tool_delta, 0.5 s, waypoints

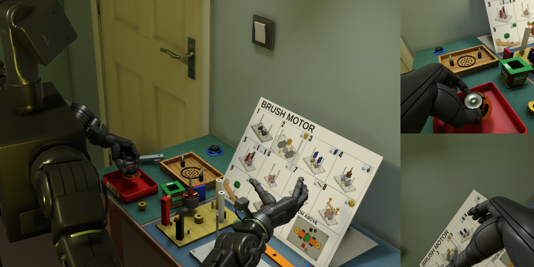R 166 634 1020, -2 -16 99, 100 -1 2, 81, tips 13 -10 103, 18 89 104, 3 90 105, -11 90 102, -24 88 86. L -199 816 1390, 32 84 -44, -81 0 -59, 15, tips 15 -21 104, 14 -58 105, 6 -38 53, -8 -36 47, -18 -35 43. Base. Camera 884, 0 45 89, 100 0 0

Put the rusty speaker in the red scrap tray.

R500501500500500500500 L493505508497500504485t501479493i502522492r500500500l500500500 B500500500
